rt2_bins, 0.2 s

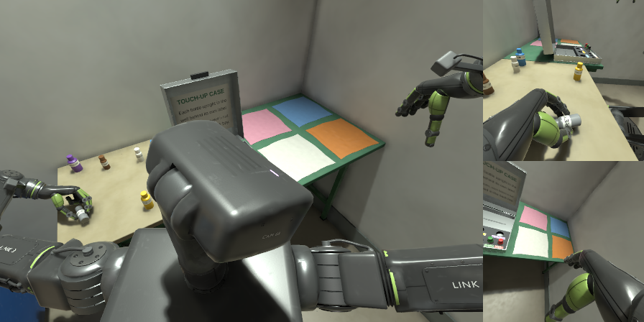R 314 -448 1198, 0 0 -100, 100 0 0, 96, tips 15 -12 123, 21 106 124, 4 106 125, -13 107 122, -28 104 102. L 329 505 831, -45 -49 -75, -72 69 -1, 20, tips 15 -28 124, 23 -63 126, 6 -64 125, -10 -42 57, -22 -41 52. Base. Camera -129 -58 1497, 73 1 -68, 1 -100 -1

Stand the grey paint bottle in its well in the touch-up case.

0 128 128 128 128 128 128 0 128 128 128 128 128 128 128 128 128 128 128 128 128 128 128 129 128 137 128 128 128 240 128 129 128 128 127 128 128 127 128 128 127 127 128 127 127 128 128 128
